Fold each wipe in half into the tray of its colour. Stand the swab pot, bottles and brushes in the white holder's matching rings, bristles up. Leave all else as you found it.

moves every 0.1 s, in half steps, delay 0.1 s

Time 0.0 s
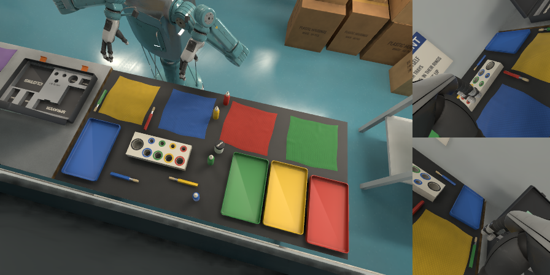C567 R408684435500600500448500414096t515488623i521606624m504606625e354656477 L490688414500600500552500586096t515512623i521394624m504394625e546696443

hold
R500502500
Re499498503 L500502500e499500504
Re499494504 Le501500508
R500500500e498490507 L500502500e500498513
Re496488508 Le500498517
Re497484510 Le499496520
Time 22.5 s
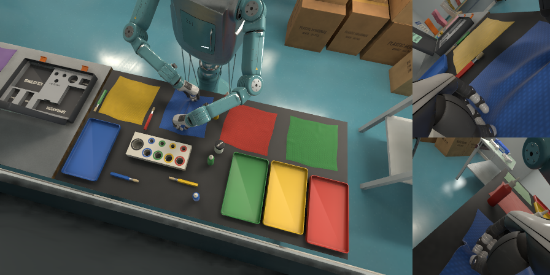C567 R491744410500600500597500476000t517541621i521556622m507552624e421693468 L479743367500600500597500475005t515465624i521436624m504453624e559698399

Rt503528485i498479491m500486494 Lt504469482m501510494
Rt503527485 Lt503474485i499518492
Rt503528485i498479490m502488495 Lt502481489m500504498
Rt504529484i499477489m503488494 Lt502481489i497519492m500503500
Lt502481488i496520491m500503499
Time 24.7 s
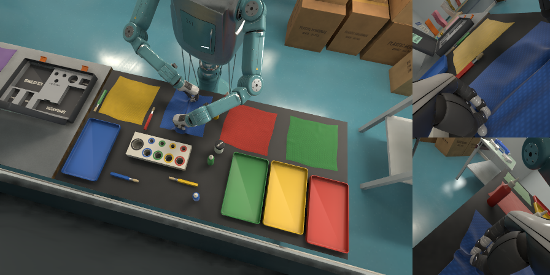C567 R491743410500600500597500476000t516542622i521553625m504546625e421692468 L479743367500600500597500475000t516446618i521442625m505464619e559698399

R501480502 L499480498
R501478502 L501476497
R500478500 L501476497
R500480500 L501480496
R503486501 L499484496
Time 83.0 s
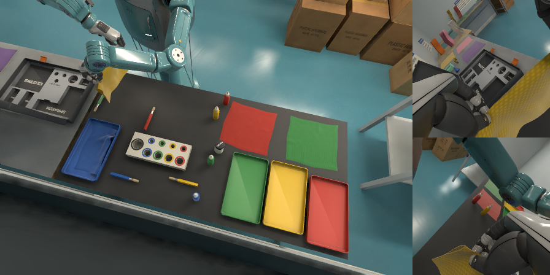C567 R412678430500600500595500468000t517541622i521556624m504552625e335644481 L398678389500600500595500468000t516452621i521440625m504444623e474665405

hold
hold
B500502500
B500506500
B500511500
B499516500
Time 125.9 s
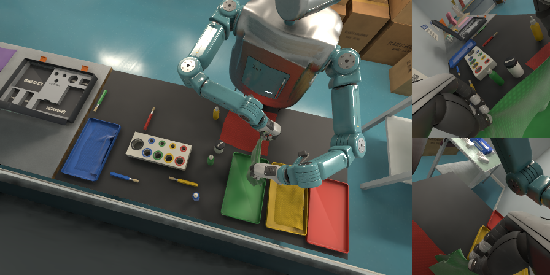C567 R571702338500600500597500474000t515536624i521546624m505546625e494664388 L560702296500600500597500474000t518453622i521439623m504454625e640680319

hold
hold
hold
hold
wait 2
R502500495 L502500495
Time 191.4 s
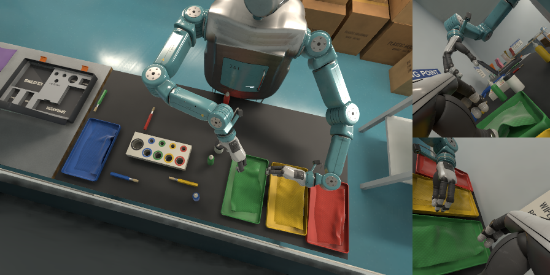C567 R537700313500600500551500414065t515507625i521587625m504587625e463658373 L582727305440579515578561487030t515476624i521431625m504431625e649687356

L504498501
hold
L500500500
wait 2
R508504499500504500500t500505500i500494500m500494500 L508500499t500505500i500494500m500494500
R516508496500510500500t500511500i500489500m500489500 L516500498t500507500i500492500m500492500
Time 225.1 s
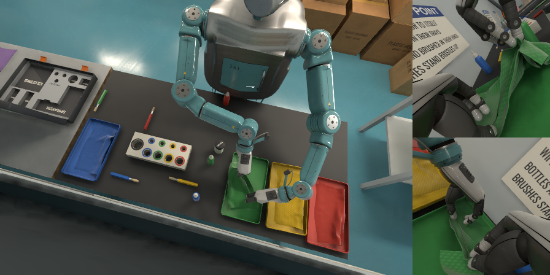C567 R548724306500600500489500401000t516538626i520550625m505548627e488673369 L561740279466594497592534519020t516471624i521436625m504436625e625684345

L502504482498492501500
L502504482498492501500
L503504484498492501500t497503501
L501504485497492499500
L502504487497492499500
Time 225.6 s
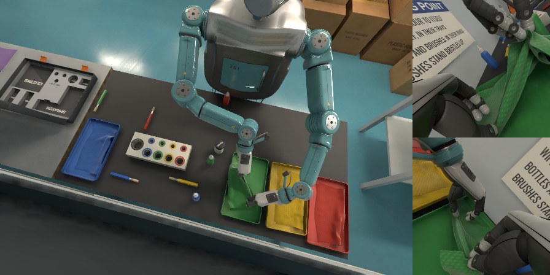C567 R548724306500600500489500401000t516538626i520550625m505549627e488673369 L561740275466594494590535525019t517470624i521436625m504436625e623684345

Rm500492495 L502504489t495504500
L502506495498496501500t495504500
hold
L504504499t495505500
hold
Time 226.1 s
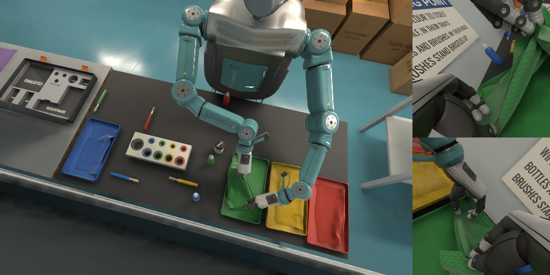C567 R548725306500600500489500401000t515538626i520550625m503548626e488673369 L560741273466594491589535528019t516470624i521436625m504436625e624685345

hold
hold
hold
Lt496505501
hold
hold
hold
hold
hold
Lt496504501
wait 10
Lt497505501
hold
hold
hold
hold
hold
Lt497506500
hold
hold
hold
hold
Lt497505501
hold
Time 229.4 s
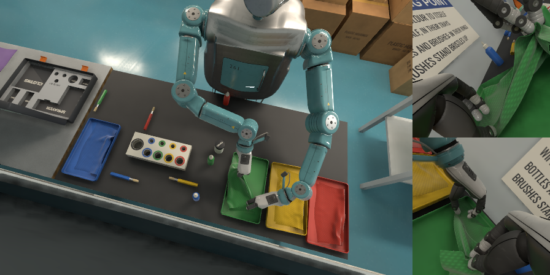C567 R548725306500600500489500401000t515538626i520550625m503548626e488673369 L560740273466594491589535528020t515471624i521436625m504436625e624685345

Lt497504501
hold
hold
hold
hold
hold
hold
Lt497504501
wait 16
Lt497505500
hold
hold
Lt497505501
hold
hold
hold
hold
hold
hold
hold
hold
hold
Lt497504501
hold
hold
hold
hold
hold
hold
hold
Rt501519493i500491496m501494496
Rt501516495i500492497m501495497 Lt498505501
R499500503t501515495i500493497
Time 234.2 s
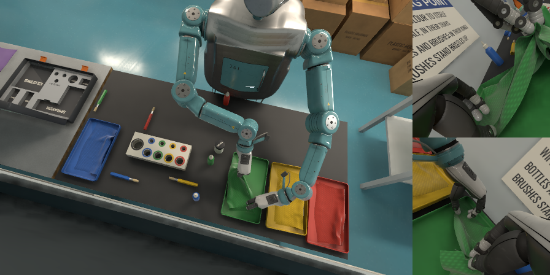C567 R548725306500600500489500401000t516539626i521551626m503548626e488673369 L561740273466594491589535528020t515470624i521436625m504436625e624685345

R499500504t500513496m501496498
R500500506t500512496i499493497
R501498508
R500498511t500511497i499494498 Lt499504500
R498498513m500496498
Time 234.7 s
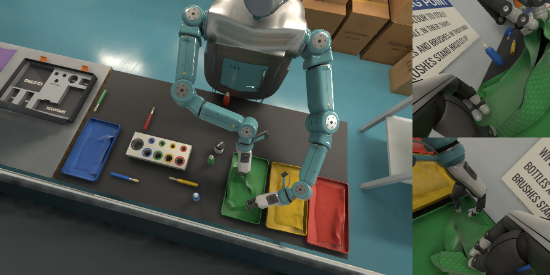C567 R548724309500600500489500401000t516539625i521552626m504548626e487673369 L561740273466594490589535528020t514471625i521436625m504436625e624684345

R499498515t500510497
R499496515
R501496515
R500498513
R500500511 Lt500504501
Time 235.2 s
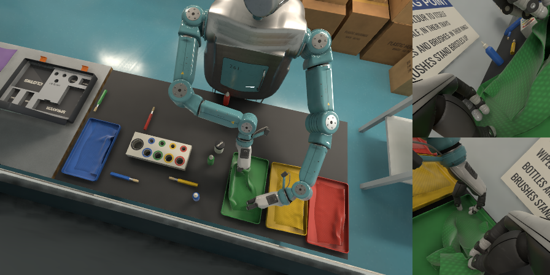C567 R548723312500600500489500401000t516539626i521552626m503548626e485673370 L561740273466594490589535528020t514471624i521436625m504436625e623685345

R499500509
hold
hold
hold
hold
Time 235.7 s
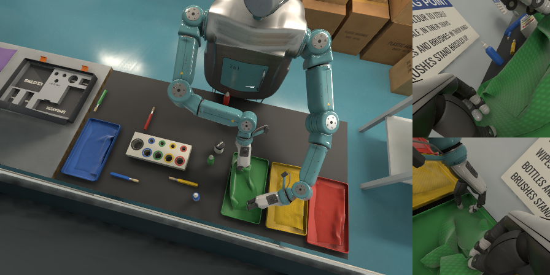C567 R548723314500600500489500401000t516539626i521552626m503548626e484674370 L561740273466594490589535528020t515471624i521436625m504436625e623685345

Lt500503501
hold
Lt501503501
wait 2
L503502501t501506501i500498500m500497500
R500498500t500514495i499491497m501495498 L503498501t501513501i500492500m500492500
R502496499499498498500t501521492i499487495m501493496 L505490502t501520500i500487500m500487500
R503492497t502523491i498486494m501492496 L508484504t501522499i500488500m500488500
R505486496497496499500 L510480503500502500500t500517499i500492500
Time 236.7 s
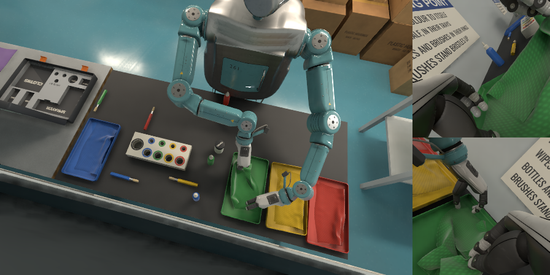C567 R548722313501600500490500401000t515539625i522550626m503547626e484673370 L562738273466594491589535528048t516487625i521424625m504424625e626684345

R507480495496496499500t502523491 L512476504t499504500
R507476495494494500500e498482494 L520474508501502502500t499498500
R509472495494492500500i501485494 L524474513503502503500t499496500
R510468492494490500500 L527478516503504503500t499495500
R512462491493490498500 L528480518501504504500t499495500
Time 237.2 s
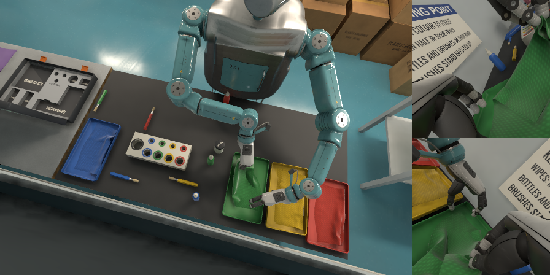C567 R550717312501600495495495400000t515540625i521551626m503547626e484670369 L566733275465593492589536527054t516490624i521421625m504421625e633682346

R512460491493490498500 L530484517501504504500e535490508
R512460491493490498500 L532484518503506503500t500498500
R511458494493490498500 L532484518503506503500
R509458495493490498500 L530486519503504503500
R507458495493492498500 L530486519503504503500
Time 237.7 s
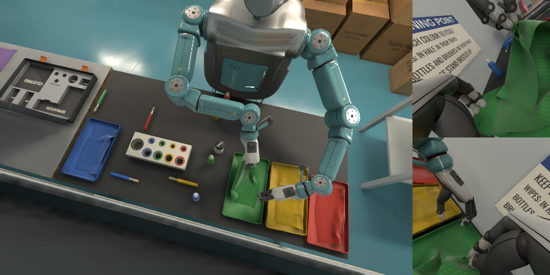C567 R553706310503599489504489401000t515540625i522550626m503547626e483666368 L574728280462592495589538524050t515486624i521421625m504421625e642680348

R508458497493492498500 L531486521503506503500
R508458497493492498500 L530486519503506503500
R507458495493490498500 L530486519503504503500
R505458496494490500500e493474498 L530486519501504504500
R506458498494492500500e495474498 L530486519503504503500
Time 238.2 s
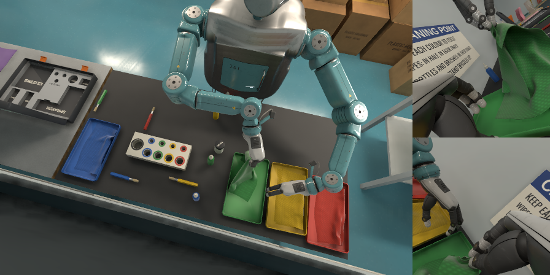C567 R555694308505598483512483402000t515540625i522550625m503547626e482661368 L582724285460591499589540521050t515486624i521421625m504421625e650679352

R508460497493492498500e496480499 L527488516503504503500
R508460497493492498500e496482499 L522490513503504503500
R506462498494492500500 L515492512
R504470499496494499500 L512496509501502502500
R503478497497496499500
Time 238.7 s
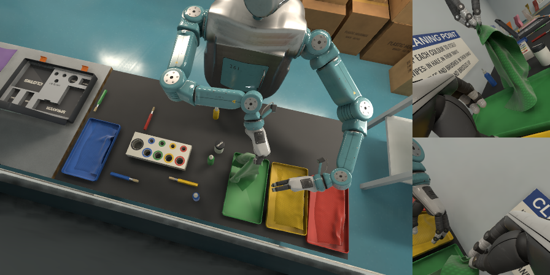C567 R557684308507597478519477405000t515540625i522550625m503547626e481656367 L588721289457590502589541519050t515486624i521421625m504421625e655678355

R501484497497496499500 L503500501
R502490499
hold
hold
hold
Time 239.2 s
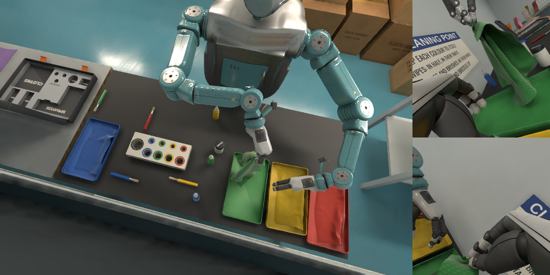C567 R558681307508597477521475405000t515540625i522550625m503547626e480654367 L588721290457590502589542519050t515486624i521421625m504421625e656678355

hold
hold
hold
hold
hold
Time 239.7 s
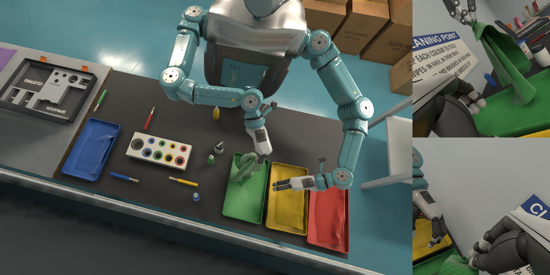C567 R558681307508597477521475405000t515540625i522550625m503547626e480654367 L588721290457590502589542519050t515486624i521421625m504421625e656678355

hold
hold
hold
hold
hold
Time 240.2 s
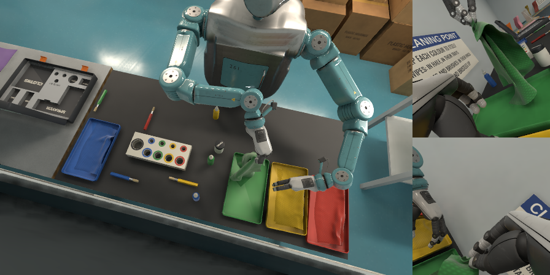C567 R558681307508597477521475405000t515540625i522550625m503547626e480654367 L588721290457590502589542519050t515486624i521421625m504421625e656678355

hold
hold
hold
hold
hold
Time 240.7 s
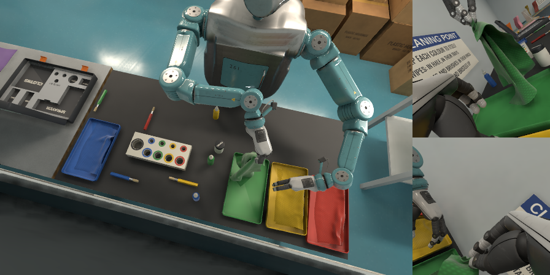C567 R558681307508597477521475405000t515540625i522550625m503547626e480654367 L588721290457590502589542519050t515486624i521421625m504421625e656678355

hold
hold
hold
hold
L498500501503496501500t500498500i500502500m500502500
L497498503508492504500t500493500i500507500m500507500
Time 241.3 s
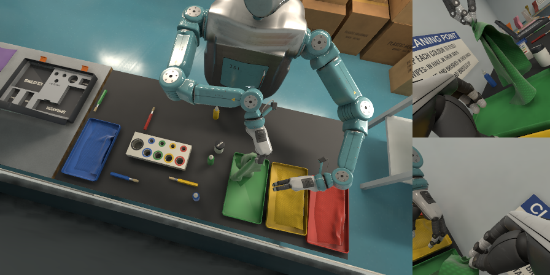C567 R558681307508597477521475405000t515540625i522550625m503547626e480654367 L588721290457590502589542519050t515486624i521421625m504421625e656678355

L496498506510488505500t500492500i500508500m500507500
L495498508514484508500t500495500i500503500m500501500
L493498511519480510500t500499500i500502500m500501500
L492496514521476511500t500496500i500504500m500505500
L490496514521474511500m500505500
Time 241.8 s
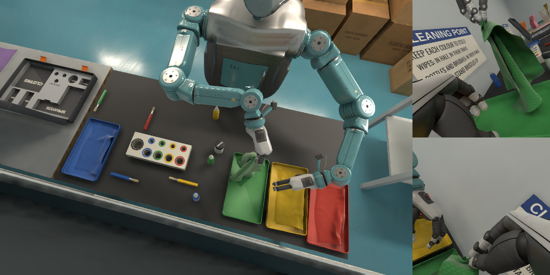C567 R558681307508597477521475405000t515540625i522550625m503547626e480654367 L586721292451587507582544537037t515479624i521428626m504427625e660679359

L490496514523474511500t500497500i500502500m500501500
L490496514523474511500t501490498i500507499m500502499e523490517
L490498514523474511500t500498500i500502500m500501500
L490498514522474513500t500493498i500505498m500504499
L490496514522474513500t499504501i500497501m500500501
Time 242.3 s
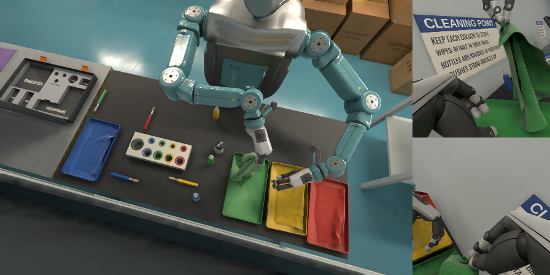C567 R558681307508597477521475405000t515540625i522550625m503547626e480654367 L584720295441580511567541562023t516471624i521435625m504431625e665678363

L490496514523474511500i500497501
L490498514523474511500t500504501
L490498514521474511500i500499500
L491498516521474511500
L491496516523474511500
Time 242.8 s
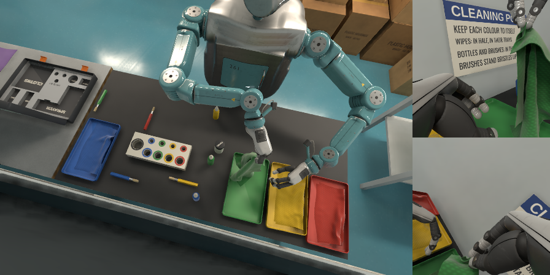C567 R558681307508597477521475405000t515540625i522550625m503547626e480654367 L581719299430571511546532583028t515474624i521432626m504431626e669675367

L488496515523474511500
L488496515521474511500
L489496517522474513500
L489496517524474513500
L490498514523474511500
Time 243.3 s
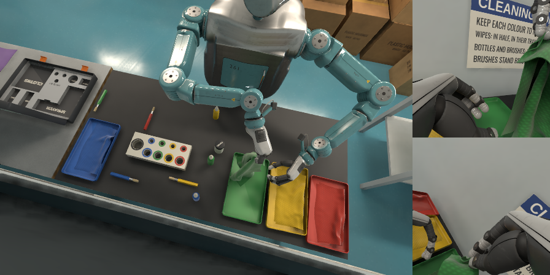C567 R558681307508597477521475405000t515540625i522550625m503547626e480654367 L577717303421561506521518596028t515474624i521432626m504431626e672667366

L494500513520476508500
L494502513517482506500
L495500510513486506500
L496500506508490504500
L497500503504496501500
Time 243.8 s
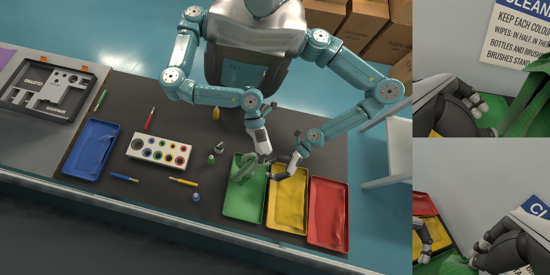C567 R558681307508597477521475405000t515540625i522550625m503547626e480654367 L575716306416554500501502600028t515474624i521432626m504431626e670658363

hold
hold
hold
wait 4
L496504499
L490506502
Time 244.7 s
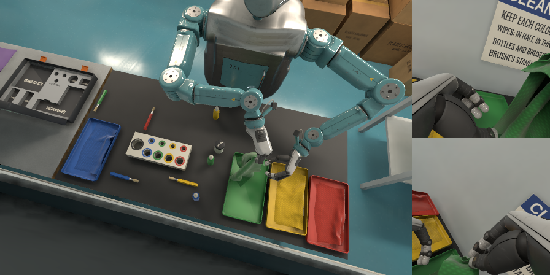C567 R558681307508597477521475405000t515540625i522550625m503547626e480654367 L575716306415553499499500600028t515474624i521432626m504431626e670657362

L483510500
L479514501
L478516499
L478514499e485518488
L481512501e488516491
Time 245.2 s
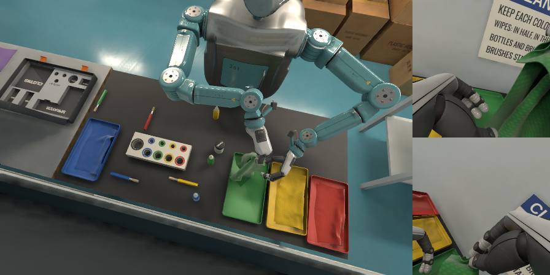C567 R558681307508597477521475405000t515540625i522550625m503547626e480654367 L569720306415553499499500600028t515474624i521432626m504431626e666660358

L484510502e488508490
L487506498
L491506499
R500500500
hold
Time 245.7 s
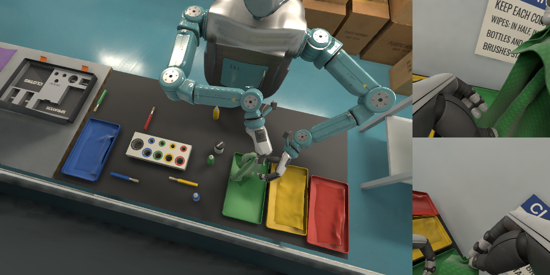C567 R558681307508597477521475405000t515540625i522550625m503547626e480654367 L566722306415553499499500600028t515474624i521432626m504431626e664662357

hold
Lt500495500i500506500m500506500
hold
Lt500495500i500506500m500506500
Lt500496500i500506500m500506500
Lt500496500i500506500m500506500
Lt500496500i500506500m500506500
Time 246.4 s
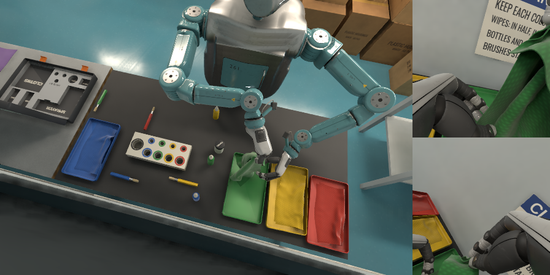C567 R558681307508597477521475405000t515540625i522550625m503547626e480654367 L566722306415553499499500600015t515469624i521439626m504439626e664662357

Lt500496500i500507499m500506499
Lt500496500i500507499m500506499
Lt500495500i500505500m500505500
Lt499495500i500504500m500505500
Lt500494500i500505499m500505500
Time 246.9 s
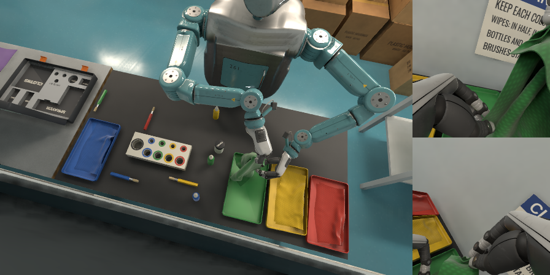C567 R558681307508597477521475405000t515540625i522550625m503547626e480654367 L566722306415553499499500600000t516463625i521448626m504448626e664662357

Lt500493499m500505499
Lt500492498i499506498m500503499
Lt501485495i498511496m501505497
Lt501478492i498515494m501507496
Lt502477491i498516493
hold
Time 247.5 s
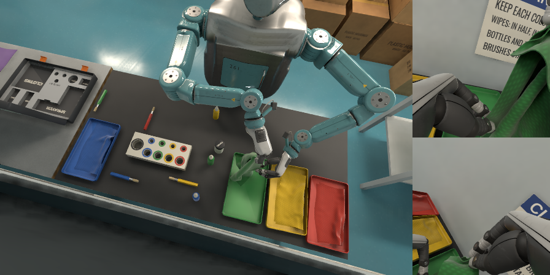C567 R558681307508597477521475405000t515540625i522550625m503547626e480654367 L567722306415553499499500600000t516463626i523449626m504452625e664662357

Lt501477491m500505497
hold
hold
hold
hold
hold
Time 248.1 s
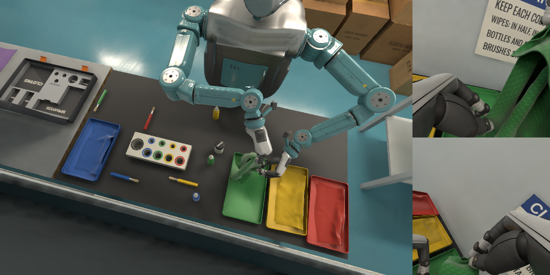C567 R558681307508597477521475405000t515540625i522550625m503547626e480654367 L566721306415553499499500600000t515461625i524450626m504453624e664662357

hold
hold
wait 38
R502498499 L501500497497502499500
R504498499500498500500 L502498493494504496500
R506498498 L503496490489508493500
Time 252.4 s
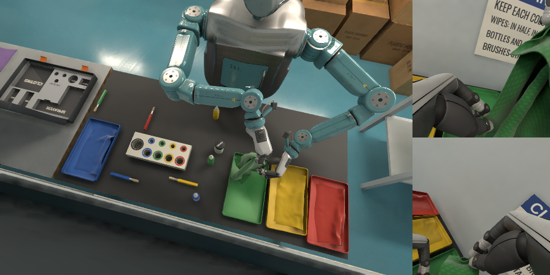C567 R558681307508597477521475405000t515540625i522550625m503547626e480654367 L567721306416554499500501600000t514461625i524451625m504453624e664662357

R506498498499498498500 L502494489486512492500
R508498499499498496500 L503494484483514489500
R510500498499496496500 L503492480480516486500
R511500496 L503492480478518487500
R511498496499496498500 L505492479478518487500
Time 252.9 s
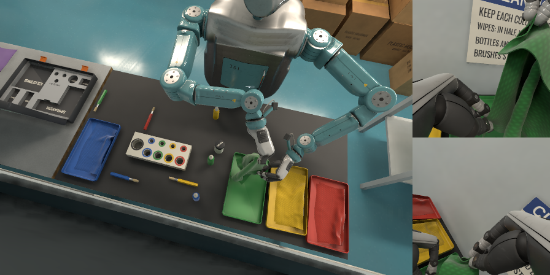C567 R560681307511596476523474406000t515540625i522549625m503547626e482655367 L568720302422563501515517597000t514461625i524451625m504453624e663661356

R512498498499496498500 L505492479478518487500
R510498498499496496500 L503492478478520487500
R509500497499496496500 L503492478480518486500
R511500496499496496500 L502492476480518486500
R511498496499496496500 L502492476478518487500
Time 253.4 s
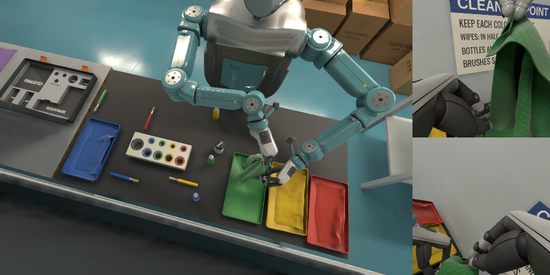C567 R563681306515596476526473407000t515540625i522549625m503547626e483656367 L569718296431572500534532588000t513460625i524451625m504453624e663663356

R512498498 L504494477478518487500
R512498498499496498500 L502490476477518485500
R512498498497496497500 L502488476478518487500
R509500497499496496500 L501486474478518487500
R509500497499496498500 L502488476478518487500
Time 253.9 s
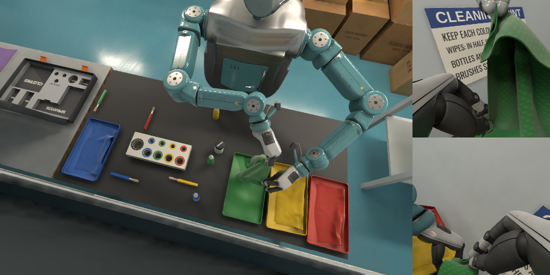C567 R566680305518595475528471409000t515540625i522549625m503547626e484656367 L570716290440580497551542575000t513460625i524451625m504453624e662669357

R511498496499496498500 L499486475478518487500
R512498498499496496500 L499488475478518487500
R512498498499496496500 L499484475478518487500
R509498497499496496500 L500482477478518487500
R511498496 L499480475477518485500
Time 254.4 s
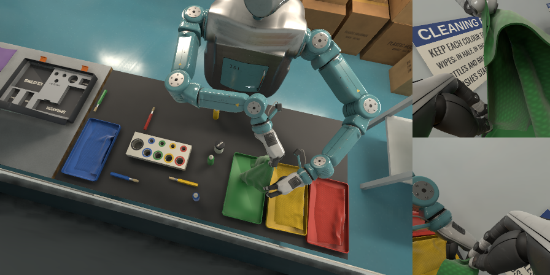C567 R569680304521595475531470410000t515540625i522549625m503547626e485657366 L570713283449585489568548556000t513460625i524452625m504453624e658673355

R511498496499496496500 L499480475479516484500
R512498498 L499480475480516486500
R509498497499496496500 L500478477478518487500
R511498496 L501478478478518487500
R509500497499496498500e504494499 L501478478478518487500e482484485
